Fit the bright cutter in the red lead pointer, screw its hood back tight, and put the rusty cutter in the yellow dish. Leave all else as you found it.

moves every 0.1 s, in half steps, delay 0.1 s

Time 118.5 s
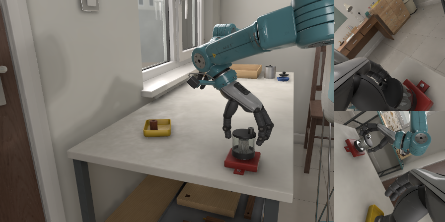C518 R525550475458590491473479406044t515517624i521576625m504577625e597523555 L542570407500600500408500540064t515494624i521414625m504414626e563501369

L500500500500394500500t500499500
L500500500500392500500t500499500e514508427
L499500498500392500500
L499498498500392500500e531498408
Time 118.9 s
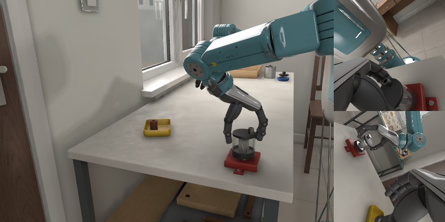C518 R525550475458590491474479406044t515517624i521576625m504577625e597524555 L542570407500600499407500462064t515493624i521414625m504414626e566503355

L499498498500392500500
L500498500500392500500e546488409
L500500500500392500500
L500500500501396502500e547474428
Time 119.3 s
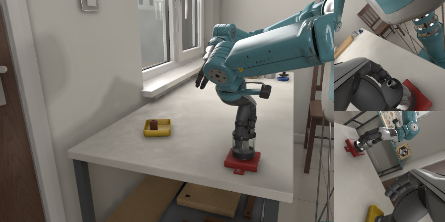C518 R525550475458590491474478406044t515517624i521576625m504577625e597523555 L542570407501600498464499407063t515493624i521414625m504414626e575501336

L502500499501410502500e536464447
L502498499503424501500e523454469
L500500500503430501500
L503500501501438502500e508460493
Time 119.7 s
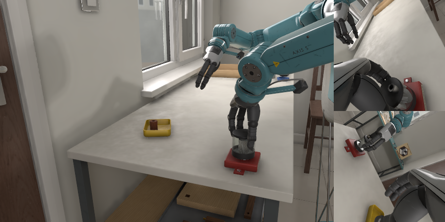C518 R525550475458590491474478406044t515517624i521576625m504577625e597524555 L542570406500600499525499403063t515493624i521414625m504414626e581491329

L505498502500444500500e509492490
L503500501501444497500e515530482
L502502499502438499500e519560481
L500502500500422500500e517584488
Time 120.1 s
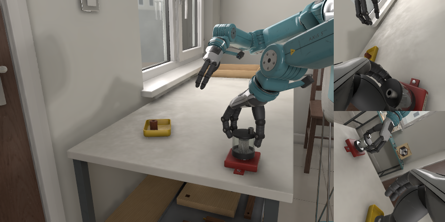C518 R525550475458590491473479406044t515517624i521576625m504577625e597524555 L543570407501600499563499422063t515493624i521414625m504414626e584496325

L497498499498406501500
L496498499499394503500
L496498501499396503500
L498500501499414503500
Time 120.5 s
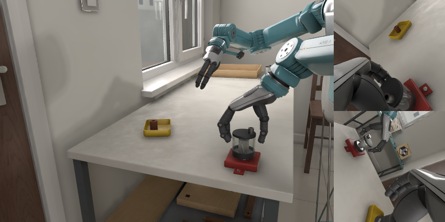C518 R525550475458590491473479406044t515517624i521576625m504577625e597524555 L542569407501600500599499485063t515493624i521414625m504414626e580509331

L500500500498436501500
L503502501498466501500
hold
hold
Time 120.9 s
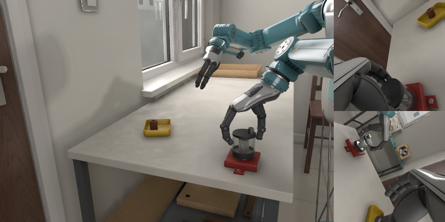C518 R525550475458590491473479406044t515517624i521576625m504577625e597524555 L542569407500600500599500514063t515493624i521414625m504414626e577513338

hold
Lt500497500i500503500m500504500
Lt500495500i500505500m500505500
Lt500495500m500505500
L498498501502502499500t500496500i500505500m500505500
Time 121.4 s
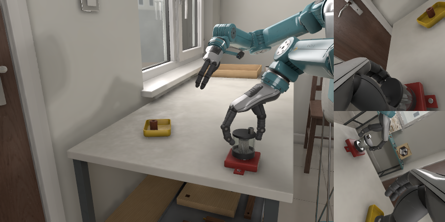C518 R525550475458590491473479406044t515517624i521576625m504577625e597524555 L542570407500600499599500514055t515489624i521418626m504419626e577513338

L498498501502510499500t500496500i500500499m500505500
L500498500500522500500t500501500i500499500m500506500
L501500497500546500500t500495500i500503500m500502499
L500500500500572500500t500484498i500511499m501505498e532470448
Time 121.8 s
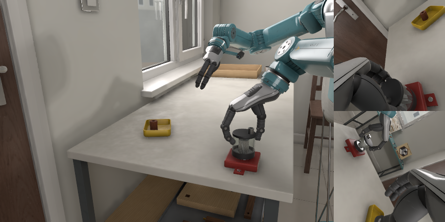C518 R525550475458590491473478406044t515517624i521576625m504577625e597524555 L542569407500600500600500495053t516488625i521419625m503422626e579511333

L502500499502592499500t501473495i500517498m501508498
L502500499502600499500t501472494i499517497m501509498
L500500500502592499500t501472494i499519497m501512498e515448476
L501498502502580499500m501512497e493428498
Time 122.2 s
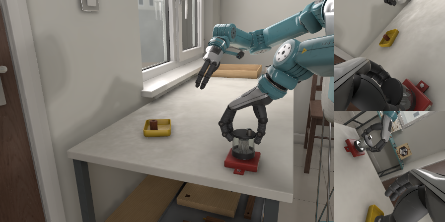C518 R525550475458590491473479406044t515517624i521576625m504577625e597523555 L542570407501600499574499433049t516485624i521420625m504421625e585502325

L503498501502572499500e483424512
L500498500500564500500
L497498499501558502500e483474519
L497498499501556502500
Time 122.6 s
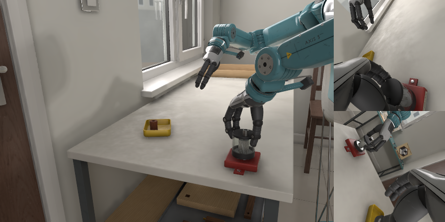C518 R525550475458590491473479406044t515517624i521576625m504577625e597524555 L542570407501600499534499406049t515485624i522421625m504422625e582491328

L497498499500560500500
L499498498500576500500
L500500500500592500500e470538541
L500500500502604499500
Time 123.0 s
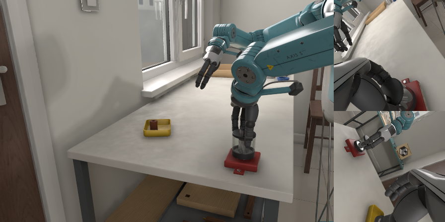C518 R525550475458590491473479406044t515517624i521576625m504577625e597524555 L542570407500600499480499402049t516485624i522421625m504422625e577498333

L500500500502608499500e454522578
L502500499500610500500
L502500499500610500500e457506594
L502500499500610500500
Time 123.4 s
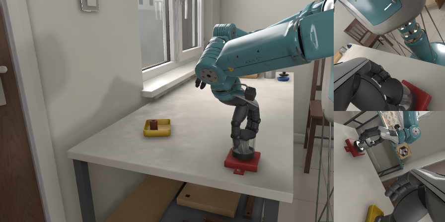C518 R525550475458591491473479406044t515517624i521576625m504577625e597523555 L542570407500600501415501447049t516485624i522421625m504422625e568502351

L502500499498610501500
L502500499498610501500e478494582
L502500499498610501500
L502500499498610501500e490484557
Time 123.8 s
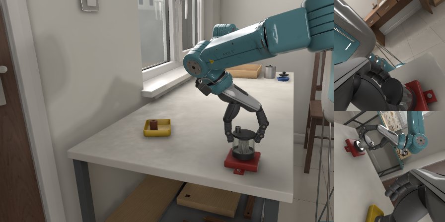C518 R525550475458590491473479406044t515517624i521576625m504577625e597524555 L542570407500600501403500524049t516485624i522421625m504422625e563501367

L502500499498608501500
L502500499498592501500
L500500500498570501500
L500500500498540501500e498488507
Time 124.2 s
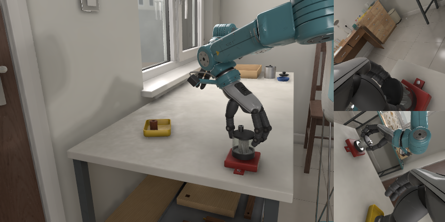C518 R525550475458590491473479406044t515517624i521576625m504577625e597523555 L542570407501600501439500579049t516485624i522421625m504422625e562498373

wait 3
Lt501484498i499511499m500506499
Lt500498500i500501500m500501500
Lt500501500i500499500m500499500
L500500500500498500500t500501500i500499500m500498500
L500500500500490500500t500501500i500498500m500498500
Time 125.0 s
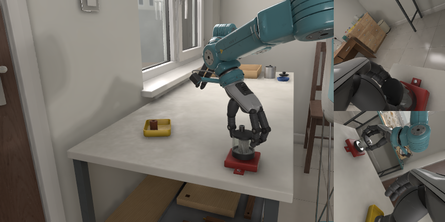C518 R525550475458590491473479406044t515517624i521576625m504577625e597524555 L542570407500600500444500583053t516487625i522419626m504420626e562497373

L500500500500478500500t500502500i500498500m500498500
L500500500500454500500t500507500i500493500m500495500
L499500498500428500500t500505500i499495500
L499500498499408498500t499503500i499498500e505514477
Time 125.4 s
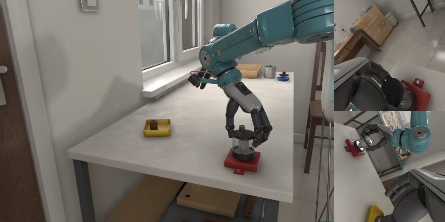C518 R525550475458590491473479406044t515517624i521576625m504577625e597524555 L542570407500600500425500566062t516492625i522414626m504416626e563500371

L499500498499398498500t499500500i499501500
L500500500500392500500
L500502500500392500500e515508429
L499500498500392500500t500499500
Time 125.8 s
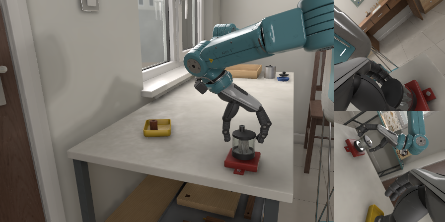C518 R525550475458590491473478406044t515517624i521576625m504577625e597523555 L542570407500600500400500495064t515493625i521414626m504415626e565502360

L500498500500392500500e529498409
L500498500500392500500
L499500498500392500500e545490407
L501500497502390499500
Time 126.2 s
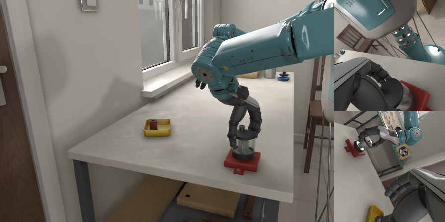C518 R525550475458590491474478406044t515517624i521576625m504577625e597523555 L542570407500600499435499424063t515492625i521414626m504415626e572501341

L502498499503394501500e549474423
L501498502501408502500
L501500502501424502500e522452471
L501500502502432499500
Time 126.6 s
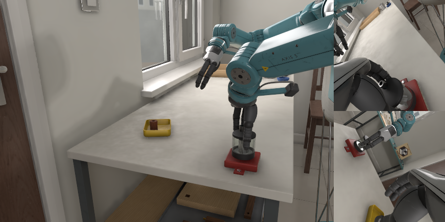C518 R525550475458590491474478406044t515517624i521576625m504577625e597523555 L542570407500600499503499400063t515492625i521414626m504415626e580494330

L502498499502438499500
L504500501500446500500e505468496
L505500502500450500500e512506485
L503500501502450499500e516542479
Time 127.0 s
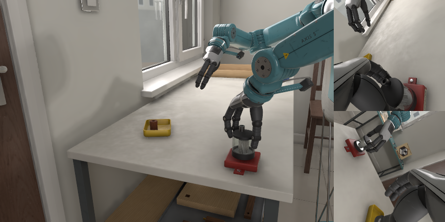C518 R525550475458590491474478406044t515517624i521576625m504577625e597523555 L543570407501600499545499411063t515492625i521414626m504415626e582488328

L500500500500438500500e518570479
L497502499497416499500e512590492
L495500498498398501500
L497498499501392502500
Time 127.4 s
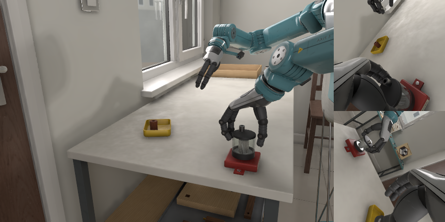C518 R525550475458590491474479406044t515517624i521576625m504577625e597523555 L543570407502600499584498446063t515492625i521414626m504415626e583504327

L498498501501400502500
L498500501498418501500
L501500502498444501500
L503502501498474501500
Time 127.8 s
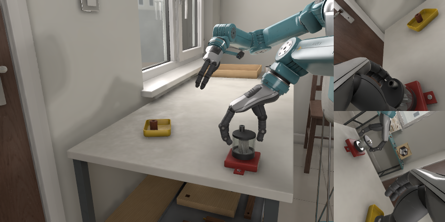C518 R525550475458590491473479406044t515517624i521576625m504577625e597523555 L542570407501600501599499510063t515492625i521414626m504415626e577512337

hold
hold
L500500500
Lt500496500i500504500m500505500e496492501
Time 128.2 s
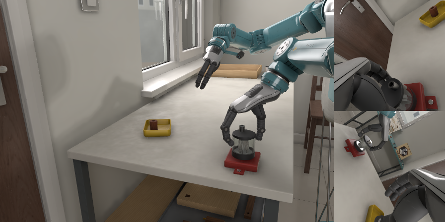C518 R525550475458590491473479406044t515517624i521576625m504577625e597523555 L542570407500600500599500517063t515492625i521414626m504415626e576512338

hold
Li500504500m500505500
L500500500500502500500t500496500i500504500m500506500
L500500500500508500500i500504500m500506500
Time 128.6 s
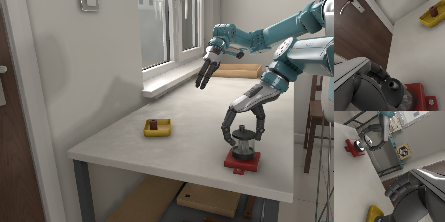C518 R525550475458590491473479406044t515517624i521576625m504577625e597524555 L542570407500600500599500517055t515489625i521418626m504420626e576511338

L500500500500514500500t500501500i500505500m500500499
L503500501500530500500t500492499i500505499m500503499
L503500501500556500500t501481497i500511498m501507498
L502500499500580500500t501472495i500517497m501511498e536468447
